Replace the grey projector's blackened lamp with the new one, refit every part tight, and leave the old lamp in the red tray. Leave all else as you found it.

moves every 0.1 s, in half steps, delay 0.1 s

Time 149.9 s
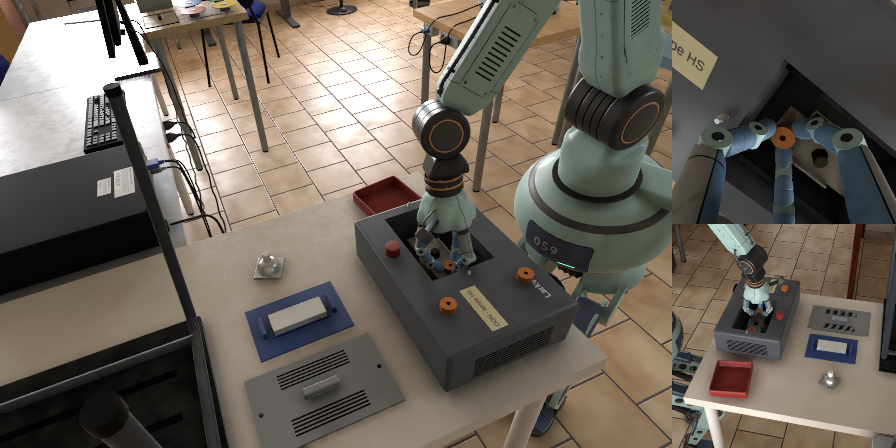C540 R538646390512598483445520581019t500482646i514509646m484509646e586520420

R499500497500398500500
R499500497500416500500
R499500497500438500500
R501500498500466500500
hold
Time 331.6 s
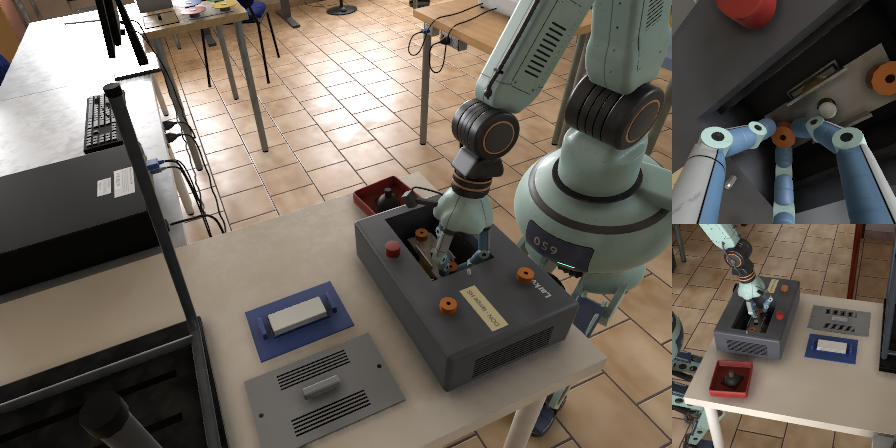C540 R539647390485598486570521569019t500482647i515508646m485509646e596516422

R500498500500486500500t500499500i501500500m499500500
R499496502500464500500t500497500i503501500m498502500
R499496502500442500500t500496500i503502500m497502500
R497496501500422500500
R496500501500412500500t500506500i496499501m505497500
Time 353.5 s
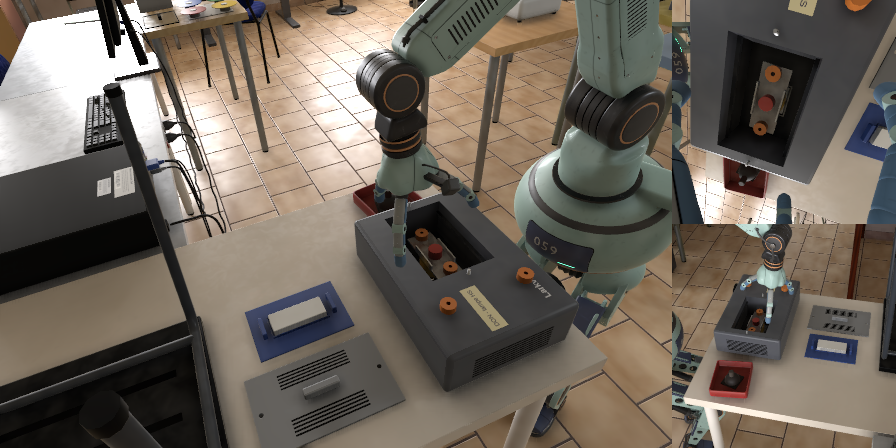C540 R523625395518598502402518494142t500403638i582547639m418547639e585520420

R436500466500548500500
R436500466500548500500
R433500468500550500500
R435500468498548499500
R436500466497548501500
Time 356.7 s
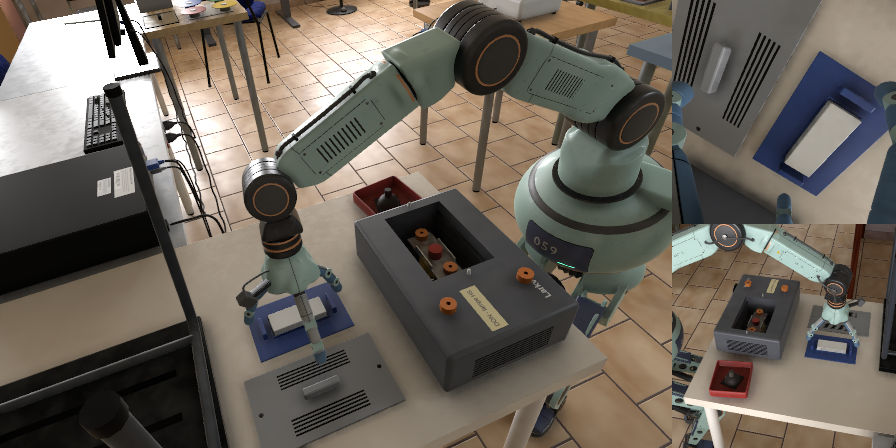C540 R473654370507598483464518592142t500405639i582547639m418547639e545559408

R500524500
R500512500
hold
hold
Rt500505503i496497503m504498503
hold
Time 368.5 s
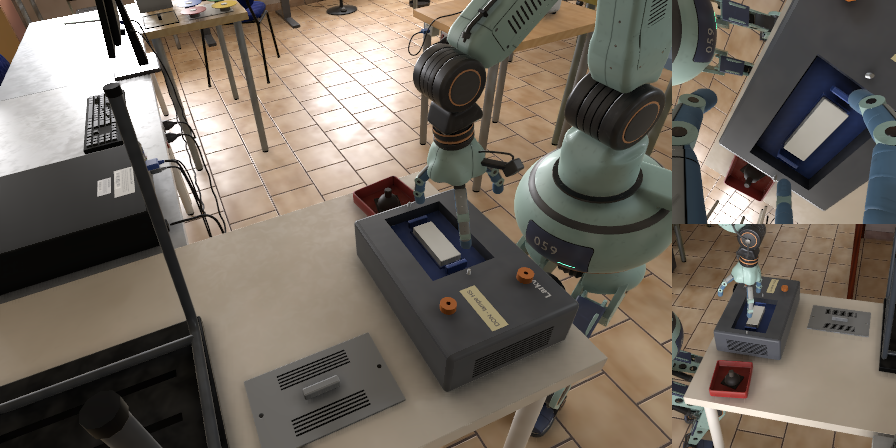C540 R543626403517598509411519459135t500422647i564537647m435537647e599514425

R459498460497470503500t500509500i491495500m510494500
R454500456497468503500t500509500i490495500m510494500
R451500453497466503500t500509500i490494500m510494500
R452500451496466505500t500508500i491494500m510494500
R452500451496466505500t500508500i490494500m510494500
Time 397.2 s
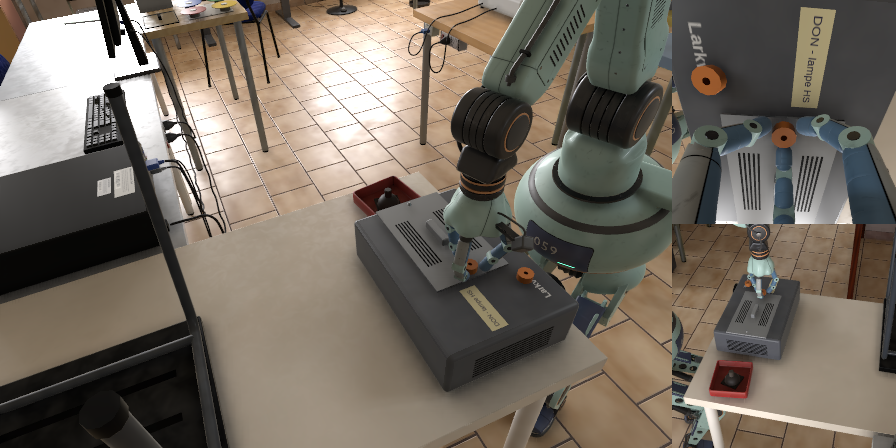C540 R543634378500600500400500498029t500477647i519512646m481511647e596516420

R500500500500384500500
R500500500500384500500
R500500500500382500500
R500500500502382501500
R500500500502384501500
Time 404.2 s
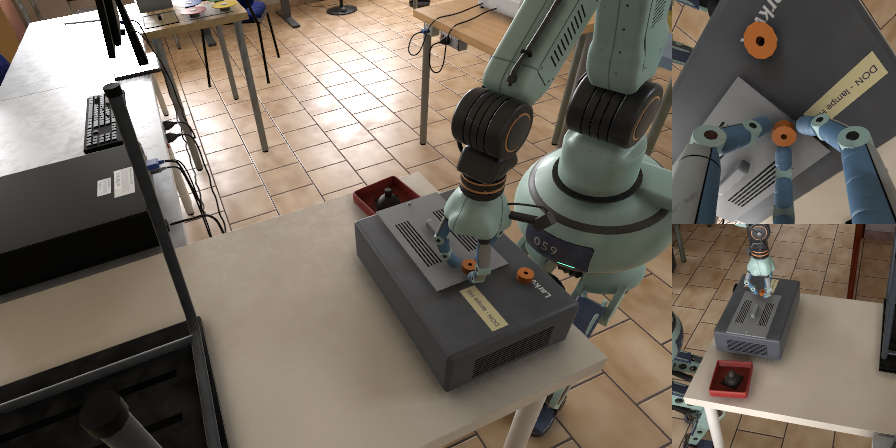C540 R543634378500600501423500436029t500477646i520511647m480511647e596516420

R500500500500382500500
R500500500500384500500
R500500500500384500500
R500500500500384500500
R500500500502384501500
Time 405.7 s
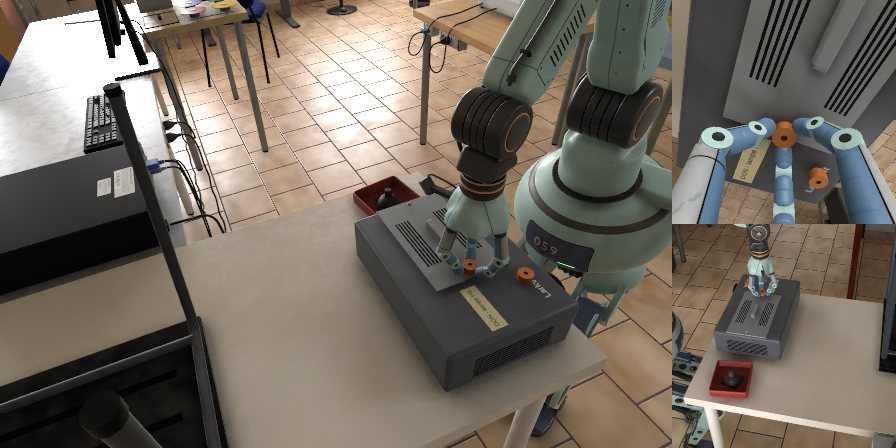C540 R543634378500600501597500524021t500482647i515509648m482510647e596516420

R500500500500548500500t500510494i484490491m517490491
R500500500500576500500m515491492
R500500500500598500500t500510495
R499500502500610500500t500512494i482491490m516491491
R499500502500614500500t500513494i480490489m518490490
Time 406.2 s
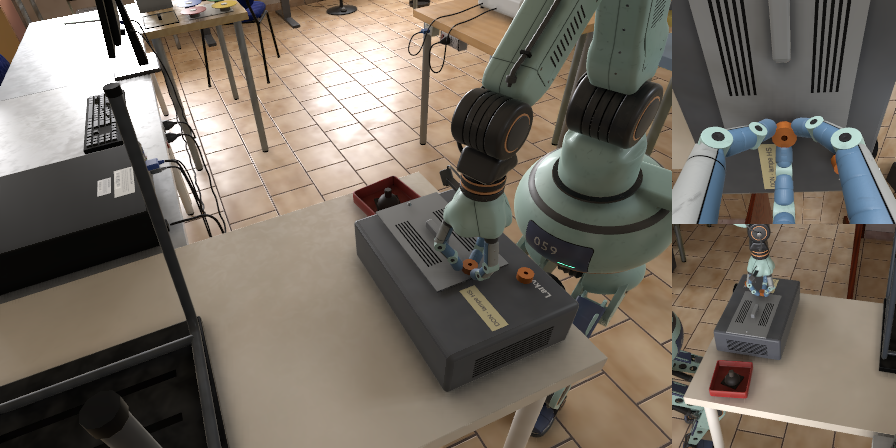C540 R543634378500600501595500470018t500483646i515508647m485509646e596516420

R500500500500616500500t500514493i479489488m519489489
R500500500500616500500
R500498500500616500500
R500498500500618500500
R500500500500618500500
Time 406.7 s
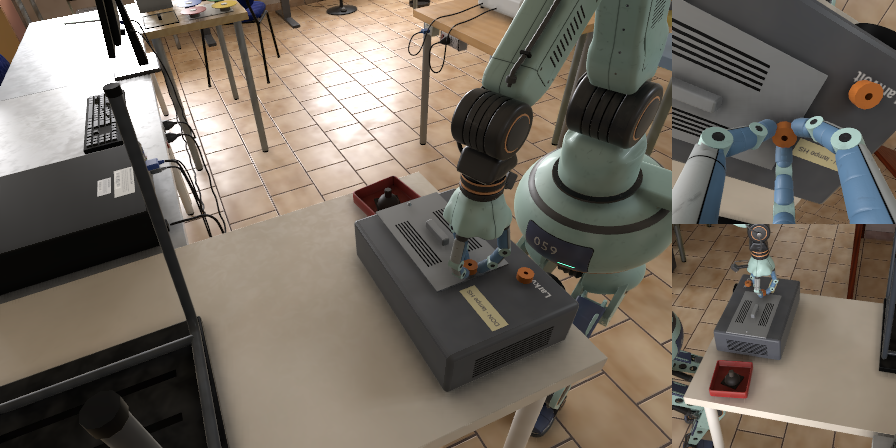C540 R543634378500600501517501401018t500483646i515508647m485509646e596516420

R500500500500616500500
R500498500500616500500
R500498500500618500500
R500500500500616500500
R500500500500616500500
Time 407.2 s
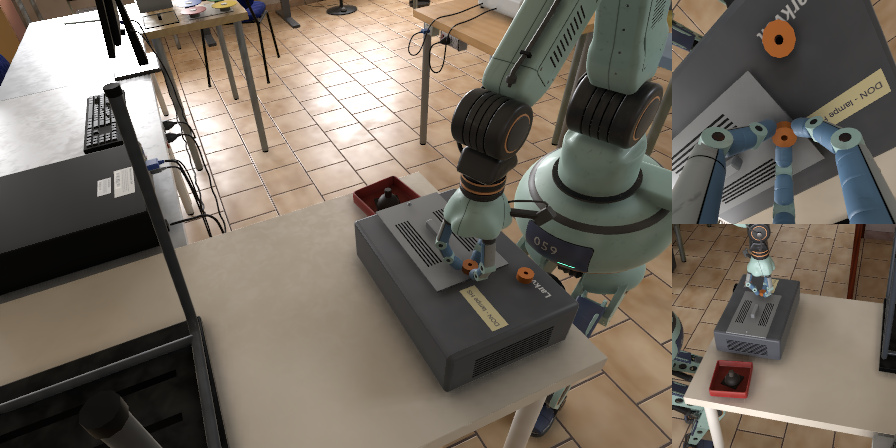C540 R543634378500600501419501441018t500483646i515508647m485508646e596516420

R498498499500616500500i478490487
R498498499500616500500
R500500500499618502500
R499500502499616502500
R497498501500616500500
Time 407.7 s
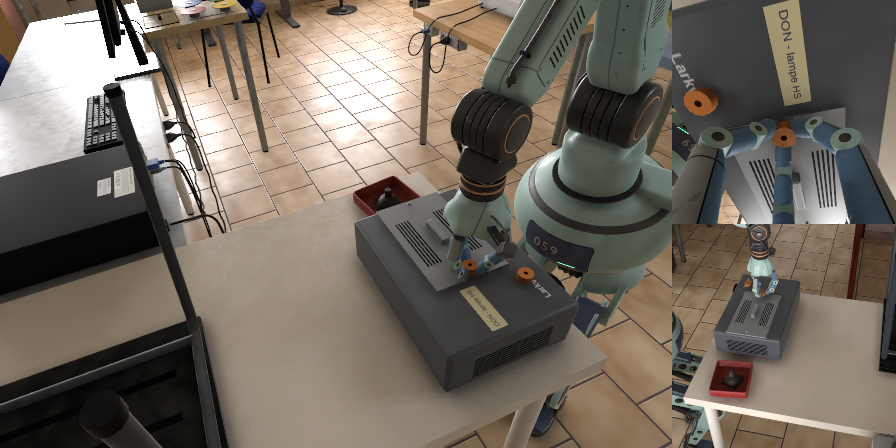C540 R543634378500600501411500546018t500483646i515508647m485508646e596516420

R498498499500616500500
R498500499500616500500
R499500502500610500500
R499498502500600500500
R499498502500580500500
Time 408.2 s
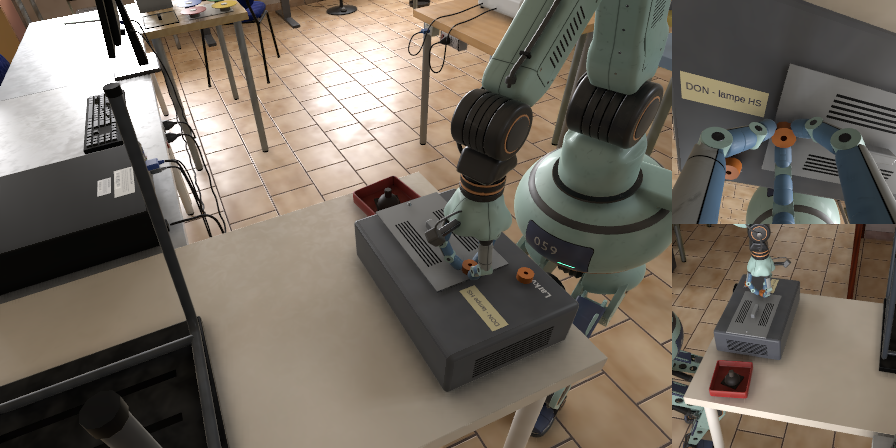C540 R543634378500600501499499600018t500483646i514508647m485508646e596516420

R497500501500556500500
R497498501500530500500
R499498502500510500500
hold
Ri480489488m520492489
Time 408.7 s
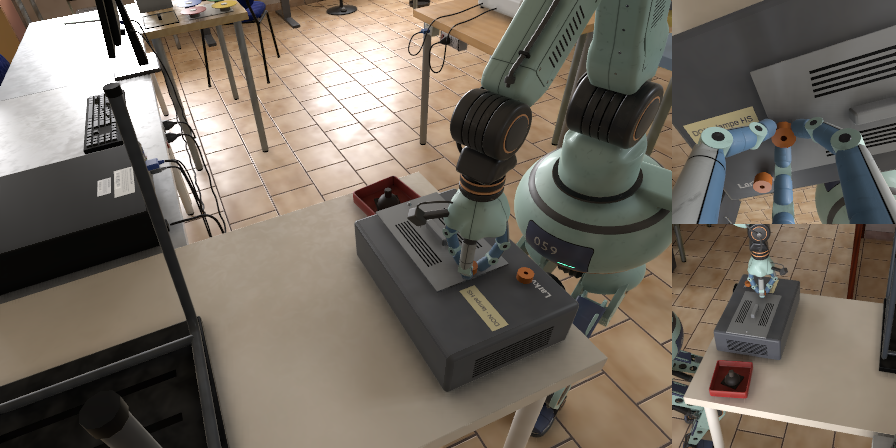C540 R543634378500600500544499590018t500483646i514508647m484508646e596516420

Rt500511495i485492491m515494492
R500498500500494500500t500504499i495497498m505498498
R500498500500484500500t500499500i501501500m499500500
R499500502500462500500t500497500i502502500m497501500
R500500500500438500500t500496500i504502500m497502500
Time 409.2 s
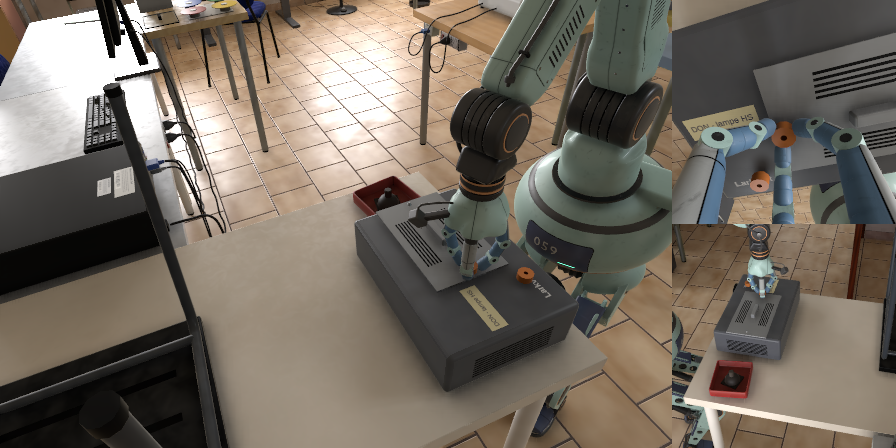C540 R543634378500600500536499593021t500481647i515510647m482508647e596516420

R500500500500416500500
R500500500500402500500t500499500
R500500500500396500500t500499500i502501500m499501500
R500500500500394500500m500501500
R500500500500394500500t500499500
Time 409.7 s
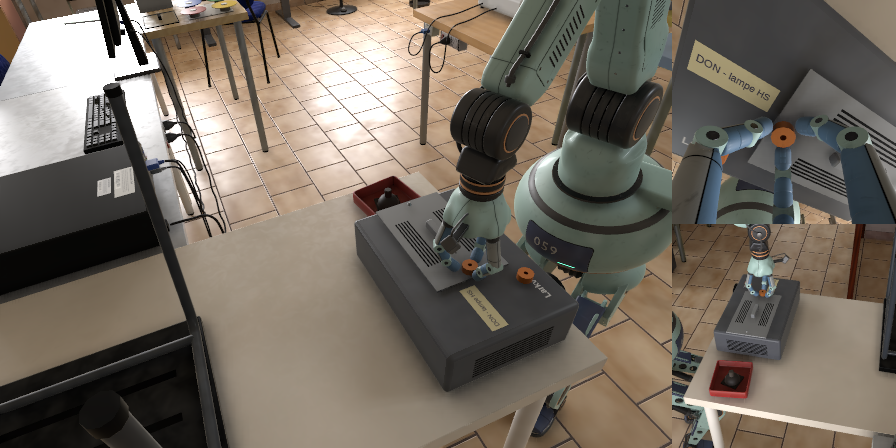C540 R543634378500600501461499592028t500478646i519511647m480510647e596516420

R500500500500394500500t500499500m500501500
R500500500500396500500
R500500500500396500500
R500500500500394500500
R500500500500394500500
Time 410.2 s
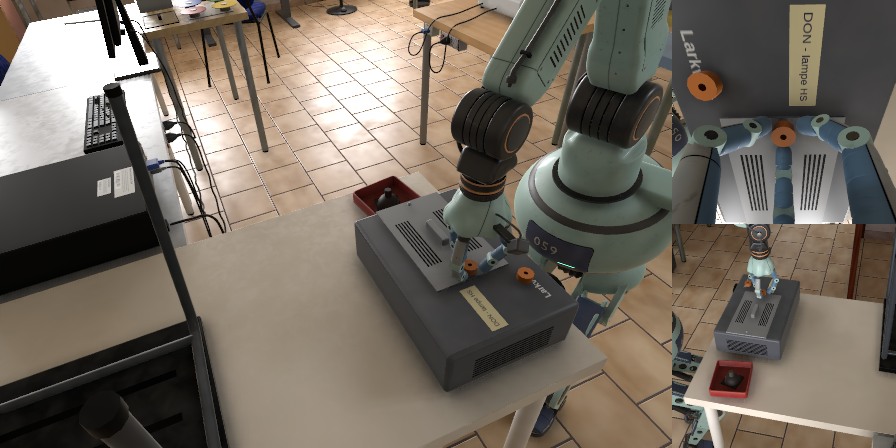C540 R543634378500600501400500506030t500477647i520512647m480511647e596516420

R500500500500396500500
R500500500500394500500
R500500500500394500500
R500500500500394500500
R500500500500396500500
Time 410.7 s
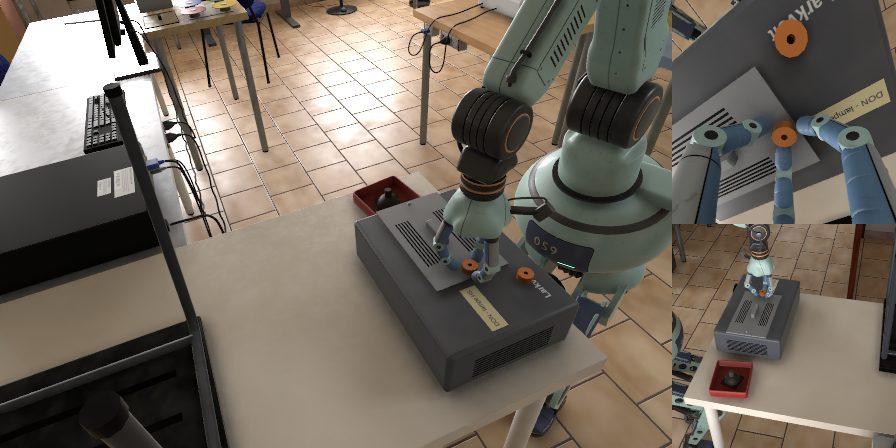C540 R543634378500600500441500419030t500477647i520512647m480511647e596516420

R500500500500400500500t500505500i495497500m505497500
R500500500500422500500
R500500500502448501500t500505500m505497500
R500500500502472501500t500505500i499499499m505497499
Rt500503499i495497498m505498498
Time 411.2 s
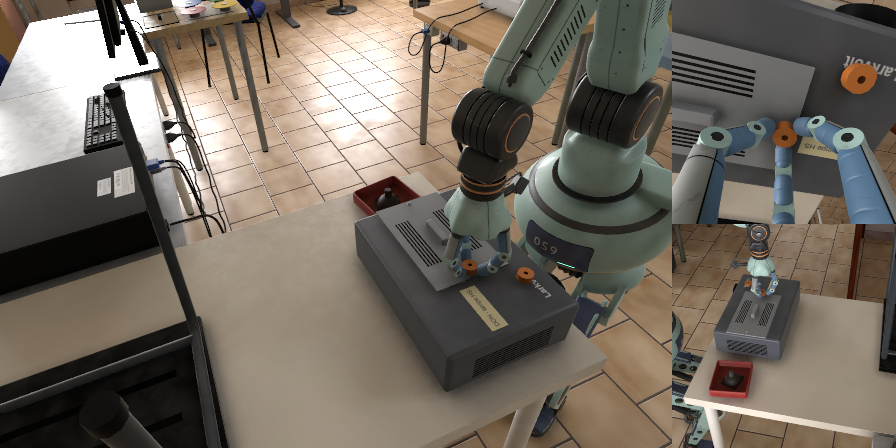C540 R543634378500600501509501400022t500481647i517510648m484509647e596516420

R500500500500504500500t500508496i488493494m511495494
R501500498500518500500t500511495i484491492m515493492
R500500500500544500500t500510495i485491492
R500500500498568499500i486493492
R500500500498588499500
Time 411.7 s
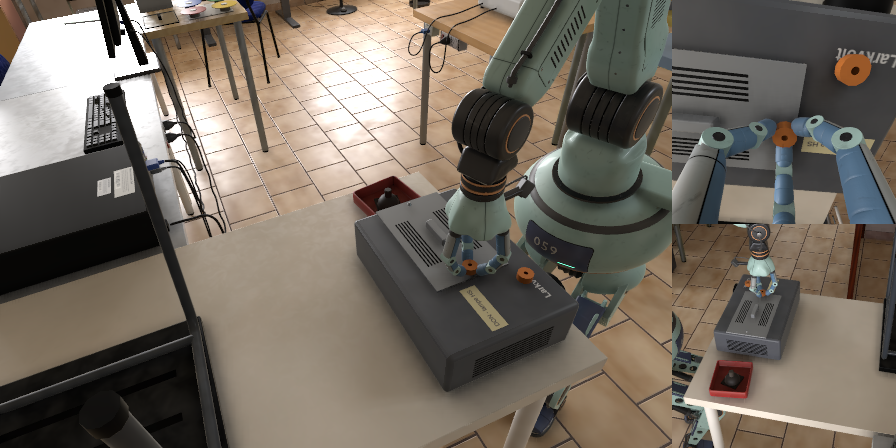C540 R543634378500600501488501401018t500483646i516508647m485509647e596516420

R498500499500600500500i485494492m513491492
R498500499500606500500t500511494i483494491m515490491
R500498500500606500500t500513494i481493490m516489490
R500498500500604500500t500514493i479492489m518489489
R498500499500604500500
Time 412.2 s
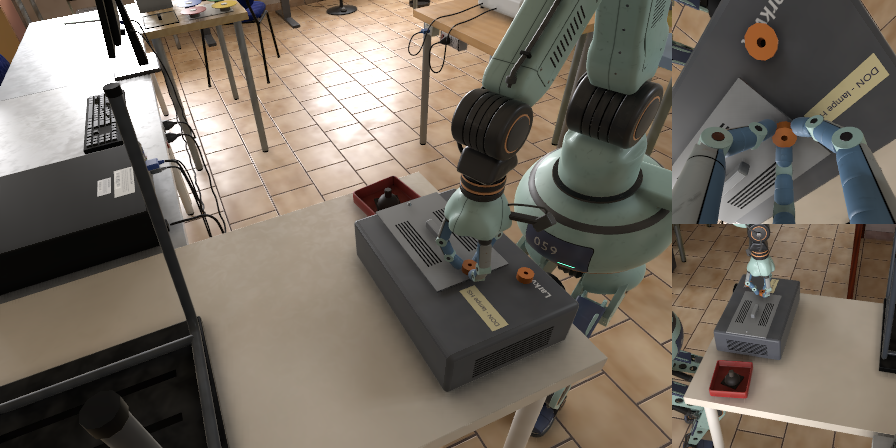C540 R543634378500600501412500453018t500483646i516507646m486508646e596516420

R498498499500606500500i479493489m518488489
R500498500500606500500
R499498502500606500500
R499498502500606500500
R499500502500606500500
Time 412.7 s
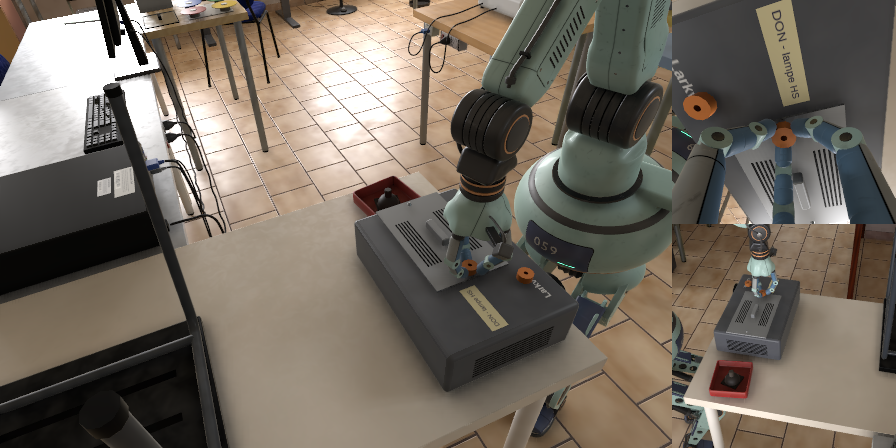C540 R543634378500600501413500549018t500483646i515508646m485508646e596516420

R499498502500606500500
R499498502500606500500
R499498502500604500500
R500498500500600500500
R500498500502590501500i480494490
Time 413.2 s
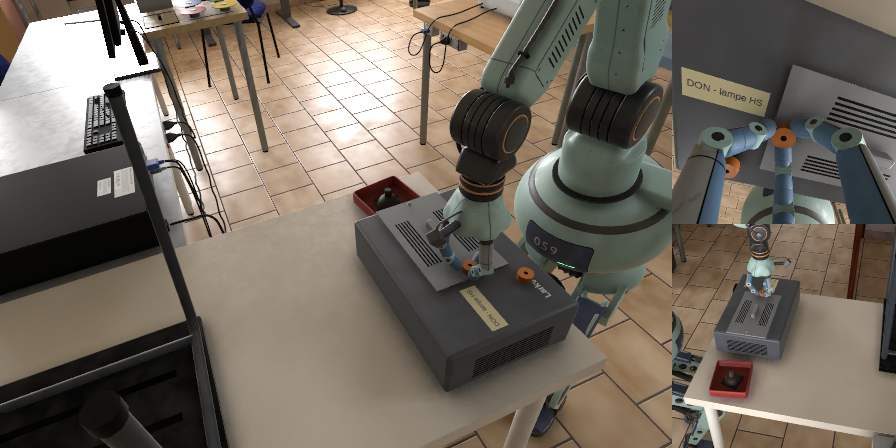C540 R543634378500600500495500600018t500483646i515508646m485508646e596516420

R499498502502572501500
R500498500500552500500
R500498500499528502500t500512494i484495492m517491490
Rt500510495i486496493m514492492
R500498500500500500500
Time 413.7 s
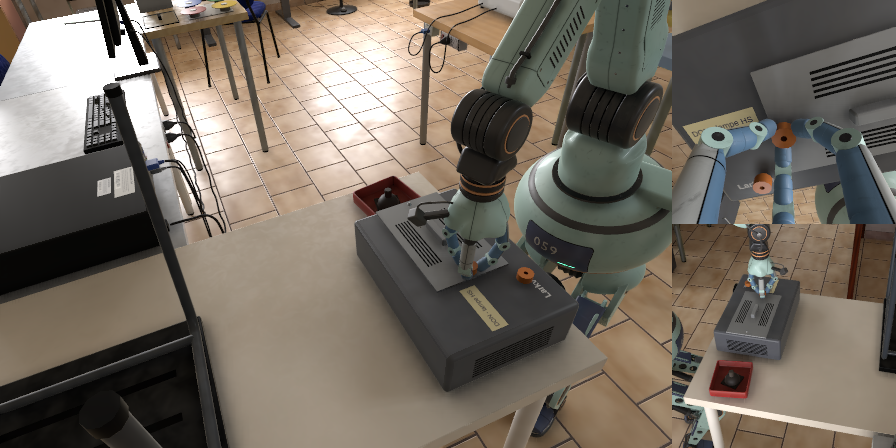C540 R543634378500600501544500590018t500483646i514508646m484508647e596516420

hold
Rt500507496i489497495m511493494
R499498502500496500500t500502499i496499499m504498498
R499498502500486500500t500499500i501500500m499500500
R502498501500466500500t500497500i503502500m498502500
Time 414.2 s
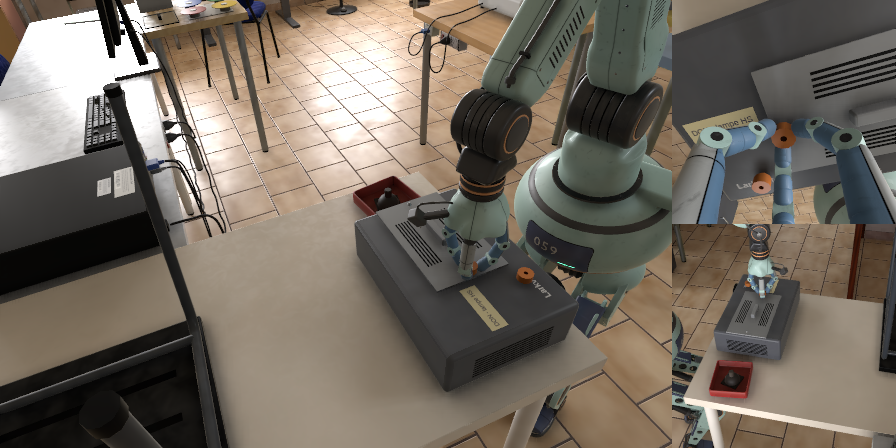C540 R543634378500600501541499591020t500482646i515509647m483508647e596516420

R502500501500444500500t500496500i504502500m497502500
R500500500500422500500
R500500500500408500500t500499500i503501500m498502500
R500500500500402500500t500499500i502501500
R500500500500400500500
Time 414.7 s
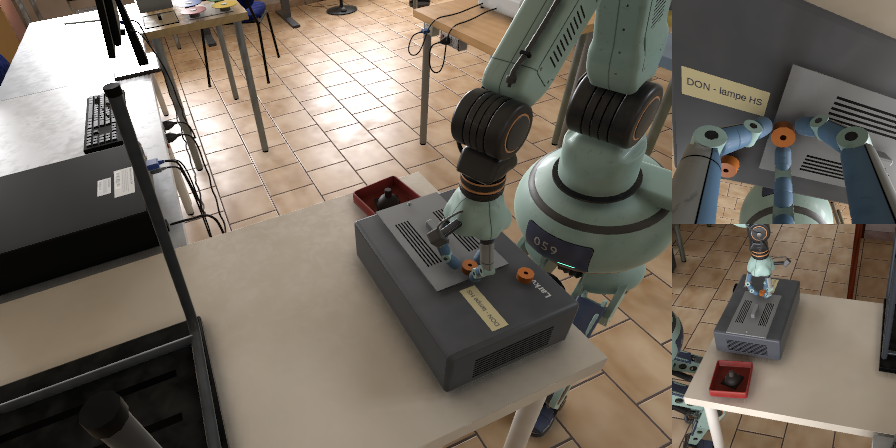C540 R543634378500600501476499597028t500478646i519511647m480510647e596516420

R500500500500400500500
R500500500500400500500
R500500500500400500500
R500500500500402500500
R500500500500402500500
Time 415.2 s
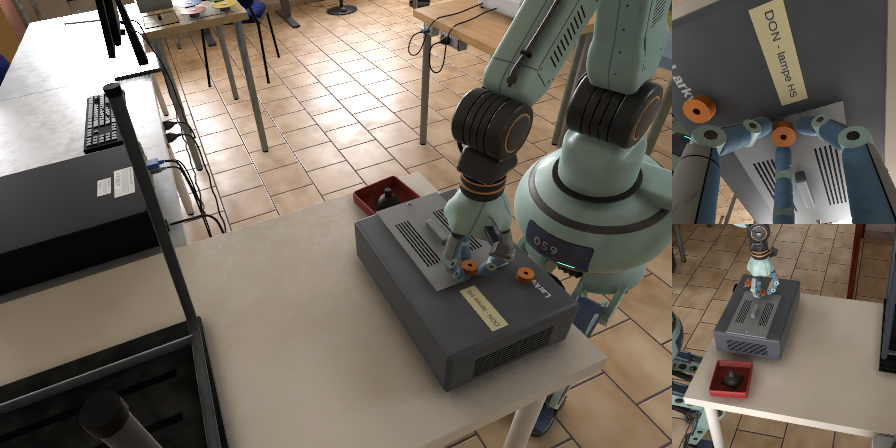C540 R543634378500600501407499536030t500477646i520511647m480511647e596516420

R500500500500408500500t500504501i495497500m505498500
R500500500500428500500
R500500500500450500500t500504500m505497500
R500500500500472500500t500506500i499500500m505497500
Rt500501499m505497499
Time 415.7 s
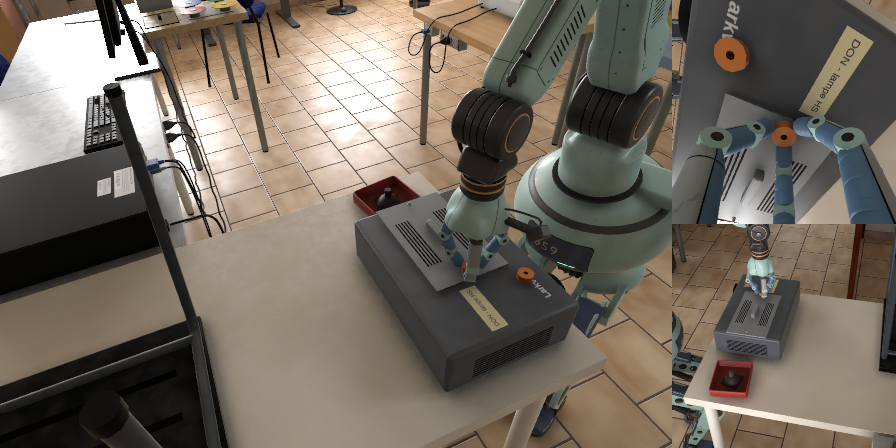C540 R543634378500600500405500470022t500481647i517510647m484509647e596516420

R500500500500504500500t500504498i494496497m506497497
R498500499500516500500t500509495i486491493m512493493
R500500500500540500500t500512494i484490491m514492491
R500500500500566500500i485492492
R500498500500584500500t500511495
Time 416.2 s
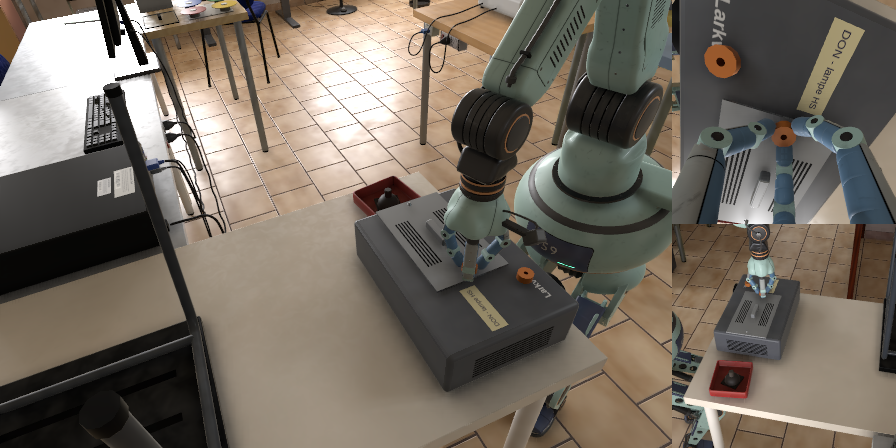C540 R543634378500600500401500483019t500482646i516508647m486508647e596516420

R500498500500594500500i484494492
R500498500500598500500t500513494i482493491m515490491
R500498500500598500500i481492490m516489490
R500498500500598500500t500514494
R500498500500600500500i480493490m516488490
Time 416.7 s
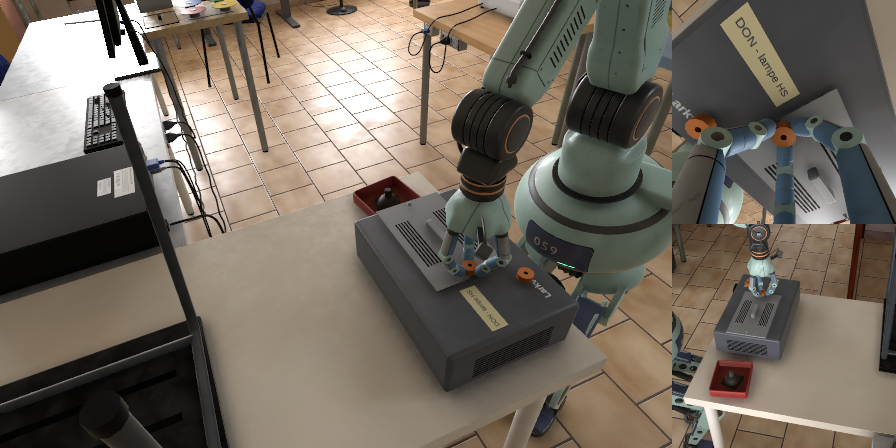C540 R543634378500600501430499571018t500482646i516507646m487509646e596516420

R500498500500600500500i479493489
R500498500500600500500t500514493i479494489m515485489
R498498499500594500500t500515493i479494489m514483489
R498498499500586500500m513482489
R498498499500570500500i479495489m513480489
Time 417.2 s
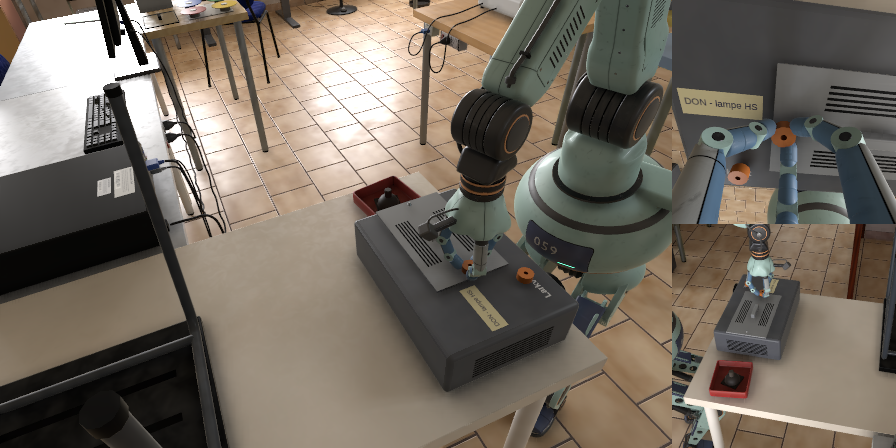C540 R543634378500600501514499599018t500483646i515506646m489513646e596516420

R499498502500550500500m512479489
R502498501500528500500i480497490m511476488
Ri482499491m511475488
Ri481500491m510474487
hold
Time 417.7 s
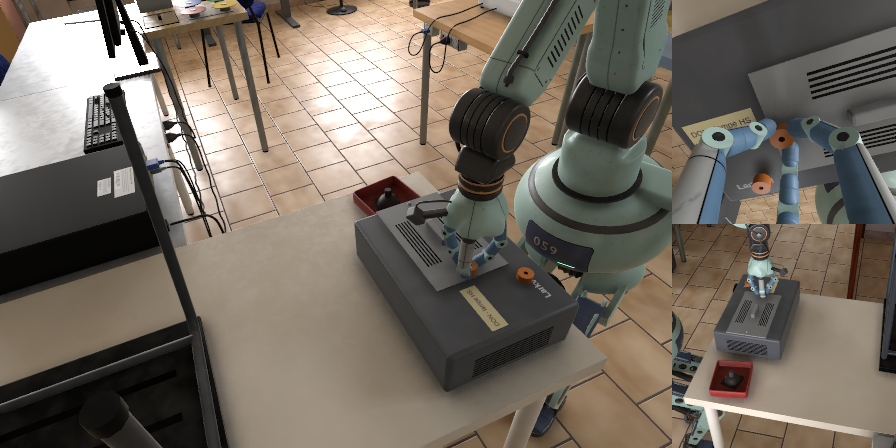C540 R543634378500600501544500590017t500482647i514504645m490514646e596516420

Rt500512494i488497494m510481490
Rt500504498i495500498m503494498
Rt500499500i501501500m499501500
Rt500497500i502502500m497501500
Rt500495500i503503500m495502500
hold
Rt500498500i502502500m497501500
hold
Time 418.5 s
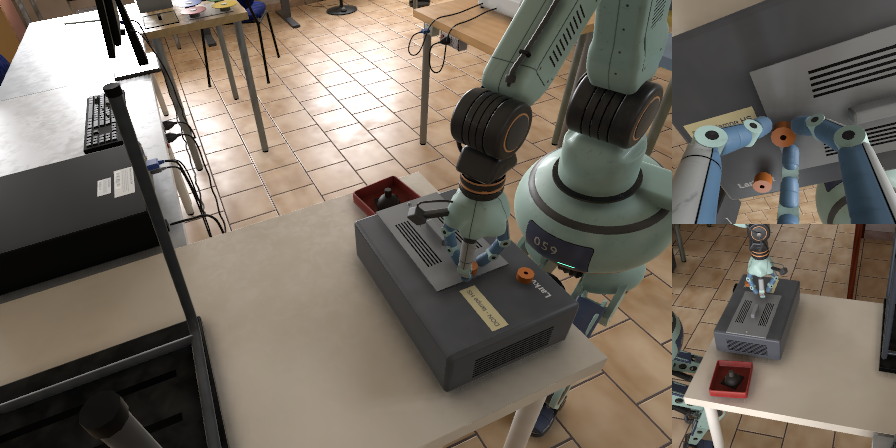C540 R543634378500600500544500590026t500478647i517507646m486517646e596516420

Ri501502500m497498500
Ri501503500m497496500
R500498500i501503501m497496501
R500488500500498500500m498497500
R503478499500490500500i501502501m498498500
R512470496500460500500
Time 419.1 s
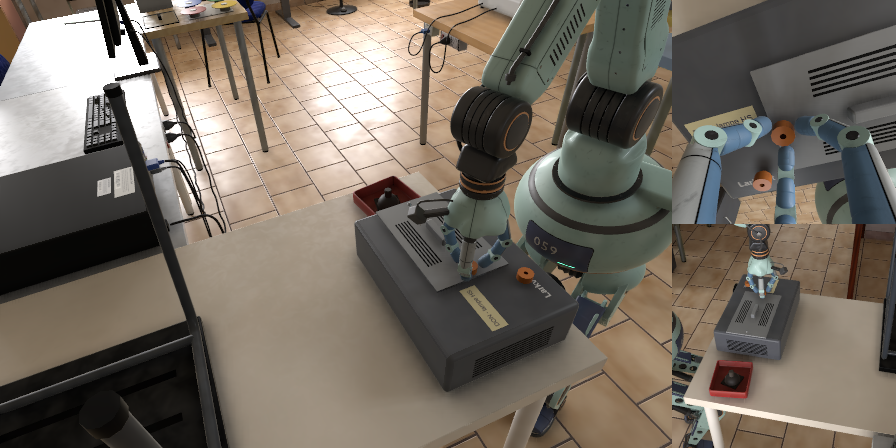C540 R543633378500600501543499590029t500477647i519510646m481513647e596516420

R522470493500430500500
R528480493500412500500
R530492494500404500500
R530498494500402500500
R529500491500402500500
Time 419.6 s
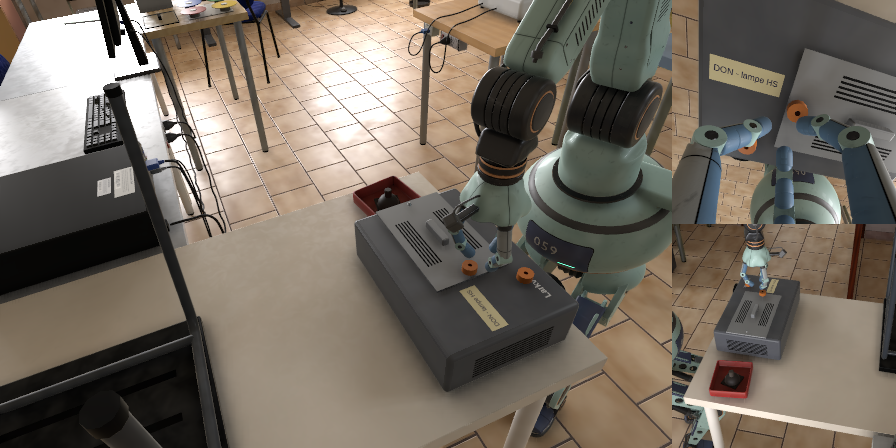C540 R549627376500600501479499598030t500477647i520511647m480512646e602514424

R531502492500400500500
R531500492501400498500
R531500492501402498500
R529500491500402500500
R528500493500400500500
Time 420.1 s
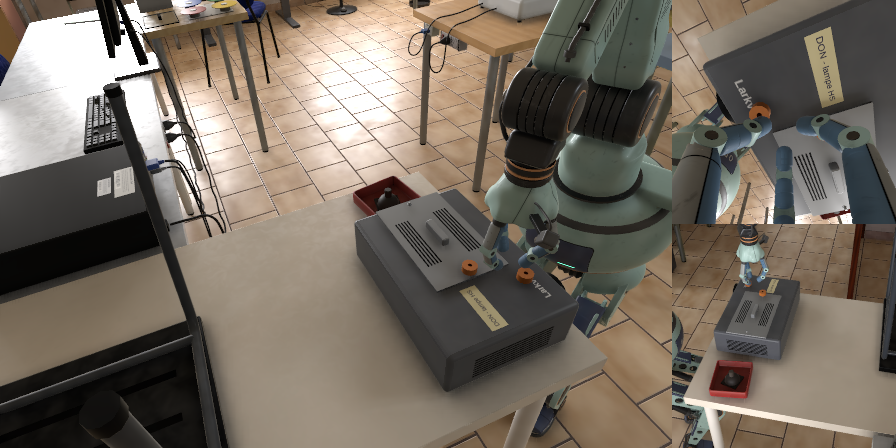C540 R557627374500600501409499541030t500477647i520511647m480512646e604513426

R528500493500404500500
R521504495501428498500
R514508497501454498500
R507508498498478499500
R503502499
